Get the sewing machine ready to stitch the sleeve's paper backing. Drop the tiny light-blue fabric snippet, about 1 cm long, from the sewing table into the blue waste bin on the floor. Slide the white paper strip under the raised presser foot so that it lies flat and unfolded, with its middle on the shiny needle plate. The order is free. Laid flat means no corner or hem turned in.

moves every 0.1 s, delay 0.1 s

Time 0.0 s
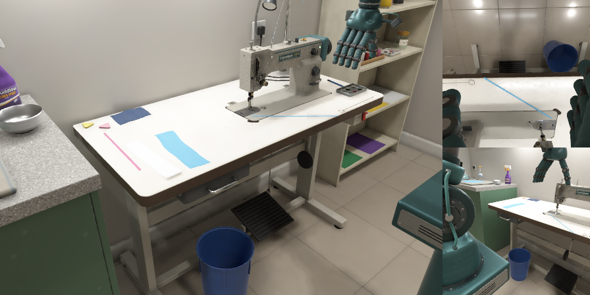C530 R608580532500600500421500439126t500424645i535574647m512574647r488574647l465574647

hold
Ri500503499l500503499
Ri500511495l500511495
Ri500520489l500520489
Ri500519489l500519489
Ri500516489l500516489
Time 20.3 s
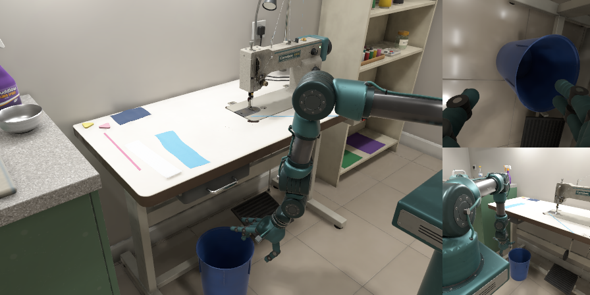C530 R531731483458590515432458561091t500445645i535601631m512554647r488554647l465603629

R515451470501491500500t500490500m500511500r500511500
R509447472501487501500t500490500m500511500r500511500
R505446474501486501500t500488500m500509500r500509500
R500445476502486501500
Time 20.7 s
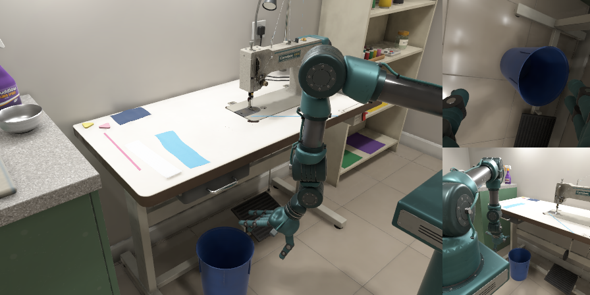C530 R537711470456589512427457553118t500433645i535601631m512569647r488568647l465603629

R496444478502486501500r500502500
R491444481501486501500
R487443483501486501500
R484443485501487502500
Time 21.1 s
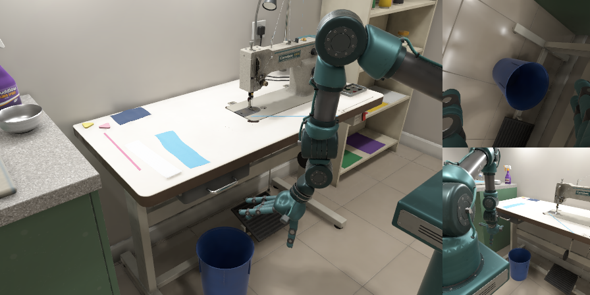C530 R536689462453588506419454537126t500423645i535601631m512574647r488574647l465603629

R483443486501487502500
R482444487501486501500
R481443487502486501500
R481443488502486501500
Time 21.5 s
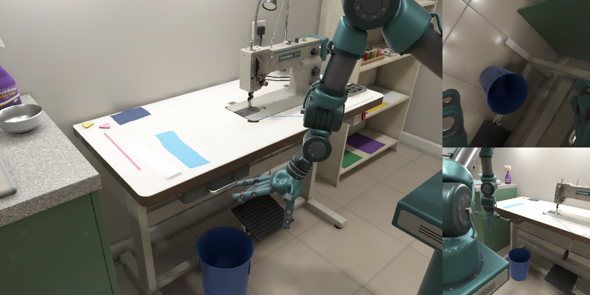C530 R530667456451587498415452520126t500423645i535601631m512574647r488574647l465603629

R480444489501487501500
R474445493501486501500
R469448497501486502500
R463455504501486502500
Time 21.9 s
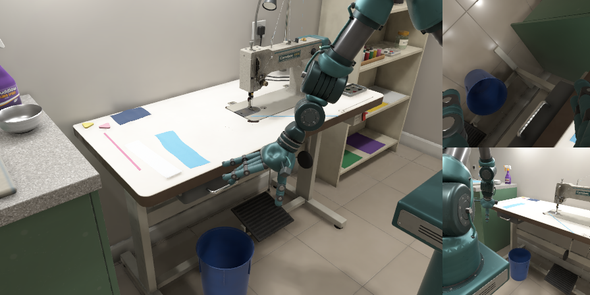C530 R521644451450586491413450503126t500423645i535601631m512574647r488574647l465603629

R457461511501487502500
R452472520502487501500
R449481526502486501500
R448492531501486502500
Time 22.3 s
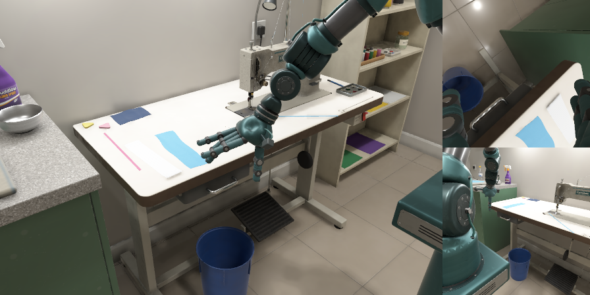C530 R505629455451586484415449485126t500423645i535601630m512574647r488574647l465603629

R449499533501487502500
R451504534501487502500
R452506534501486502500
R457506531501486502500
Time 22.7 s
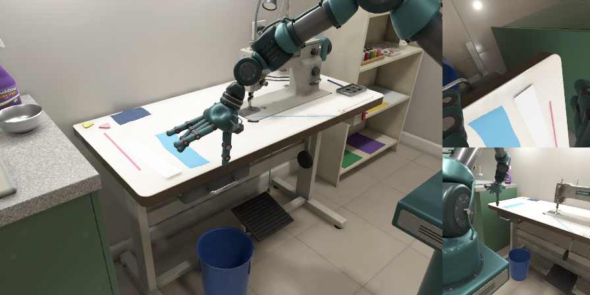C530 R485627468454585476420448469126t500423645i535601630m512574647r488574647l465603629

R461506529502487502500
R468504523502487503500
R474503519501488503500
R484501511501491502500
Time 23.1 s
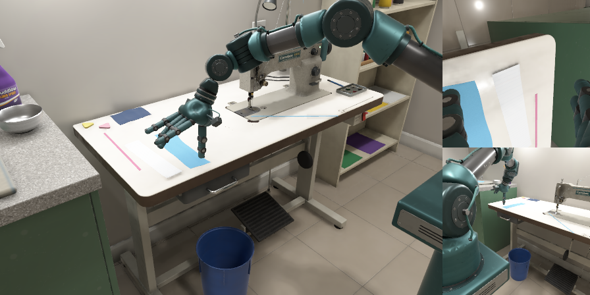C530 R470629479457585470429448453126t500423645i535601630m512574647r488574647l465603629

R493501505
hold
hold
hold
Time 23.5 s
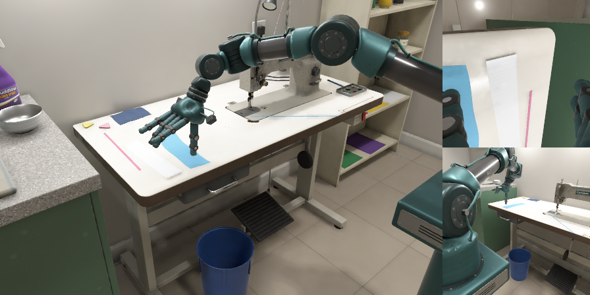C530 R466630482459585467434447447126t500423645i535601630m512574647r488574647l465603629

Rt500505502i500499501m500497501r500498501l500497503
Rt500529509i500487510m500487505r500488505l500484512
Rt500563509i500450525m500466510r500466510l500445527
Rt500591495i500426524m500446508r500444508l500425524
Rt500593479i500430514m500447503r500448503l500430513
